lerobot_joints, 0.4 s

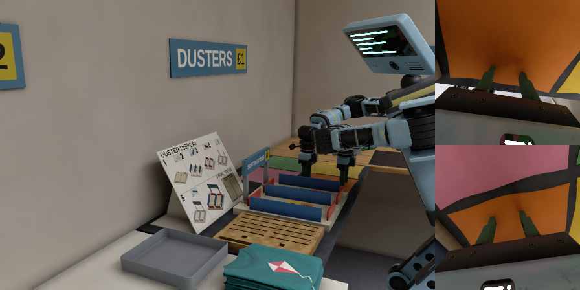R joints 114 35 -109 95 -92 70 -117, 515 -184 21, -1 0 -100, -6 -100 0, 50. L joints 100 -16 -97 80 77 -84 95, 344 -177 23, -1 -1 -100, -5 -100 1, 50. Torso joints 419. Base. Camera 79 1514 551, 46 -86 -21, -88 -47 -1
{"right_j1.pos": 114.2, "right_j2.pos": 35.2, "right_j3.pos": -109.5, "right_j4.pos": 94.9, "right_j5.pos": -92.4, "right_j6.pos": 70.1, "right_j7.pos": -116.6, "right_grip.pos": 45, "left_j1.pos": 100.3, "left_j2.pos": -16.2, "left_j3.pos": -97.4, "left_j4.pos": 80.4, "left_j5.pos": 76.5, "left_j6.pos": -84.3, "left_j7.pos": 95.1, "left_grip.pos": 46, "t1.pos": 418.7, "forward.pos": 0.0, "left.pos": 0.0, "turn_left.pos": 0.0}

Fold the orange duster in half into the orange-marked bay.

{"right_j1.pos": 113.2, "right_j2.pos": 34.9, "right_j3.pos": -109.7, "right_j4.pos": 94.2, "right_j5.pos": -93.1, "right_j6.pos": 69.4, "right_j7.pos": -116.6, "right_grip.pos": 45, "left_j1.pos": 99.4, "left_j2.pos": -16.2, "left_j3.pos": -98.1, "left_j4.pos": 79.6, "left_j5.pos": 75.7, "left_j6.pos": -83.5, "left_j7.pos": 94.7, "left_grip.pos": 46, "t1.pos": 418.6, "forward.pos": 0.1, "left.pos": 0.1, "turn_left.pos": 0.0}
